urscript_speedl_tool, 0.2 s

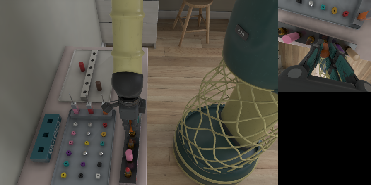R -30 679 387, 1 100 1, 8 -1 100, 19. Camera 796, 0 79 61, 100 0 0

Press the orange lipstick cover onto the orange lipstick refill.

speedl(in_tool([-0.003, 0.001, 0.061, 0.00, 0.03, 0.00]), a=5)
rq_move(254)
